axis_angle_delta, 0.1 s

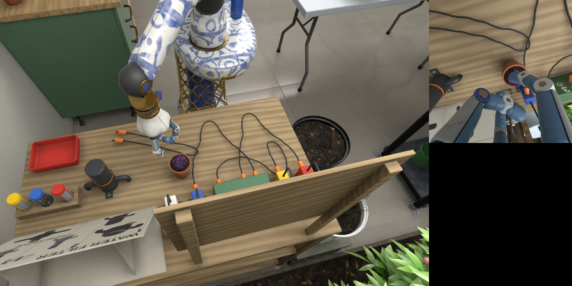R 516 -252 138, 7 7 -100, 72 69 10, 36, tips 0 28 101, 22 12 147, -22 13 147. Base. Camera 955 -207 818, -51 13 -85, 25 97 0

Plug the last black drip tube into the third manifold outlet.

position: -1.6 -1.4 0.4; rotation: 0.09 -0.12 -0.99 14.6; gripper: 3.6; thumb: 0.0 0.0 0.1; index: 0.0 0.0 0.0; middle: 0.0 0.0 0.0
base: 0.0 0.0 0.0
